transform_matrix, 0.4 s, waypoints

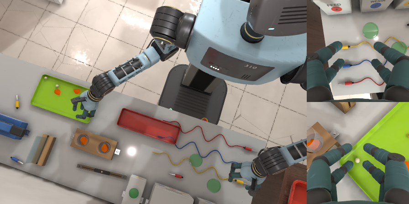R 387 -507 63, 52 -44 -73, -70 -71 -7, 18, tips 19 -17 131, 19 17 131, -19 17 131, -19 -17 131. L 439 199 146, 37 -4 -93, -9 -100 0, 53, tips 18 35 131, 19 -34 131, -19 -34 131, -19 35 131. Base. Camera 453 -163 1136, -19 -5 -98, -32 95 1
right matrix: 0.490 -0.698 0.522 0.387 -0.549 -0.712 -0.437 -0.507 0.677 -0.073 -0.732 0.063; gripper: 0.018; thumb: 0.019 -0.017 0.131; index: 0.019 0.017 0.131; middle: -0.019 0.017 0.131; ring: -0.019 -0.017 0.131
left matrix: 0.924 -0.093 0.372 0.439 -0.085 -0.996 -0.039 0.199 0.374 0.004 -0.927 0.146; gripper: 0.053; thumb: 0.018 0.035 0.131; index: 0.019 -0.034 0.131; middle: -0.019 -0.034 0.131; ring: -0.019 0.035 0.131
base: 0.000 0.000 0.000

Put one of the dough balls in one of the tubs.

right matrix: 0.515 -0.318 0.796 0.380 -0.216 -0.947 -0.238 -0.505 0.829 -0.050 -0.556 0.062
left matrix: 0.923 -0.093 0.372 0.439 -0.085 -0.996 -0.039 0.199 0.374 0.004 -0.927 0.146; index: 0.019 -0.035 0.131
